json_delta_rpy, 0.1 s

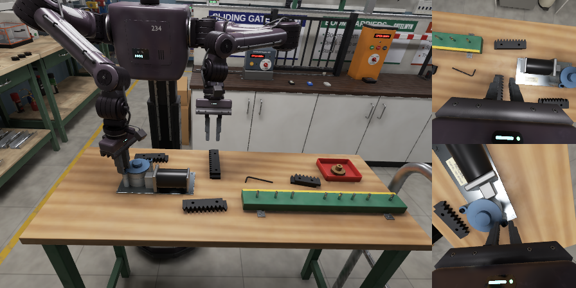R 511 -30 82, 0 0 -100, 94 -35 0, 19. L 452 250 168, 37 0 -93, 0 -100 0, 22. Base. Camera 1147 228 587, -84 4 -54, 2 100 5

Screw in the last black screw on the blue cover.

{"right": {"rotation": {"roll": 0.0, "pitch": 0.0, "yaw": 12.1}}}
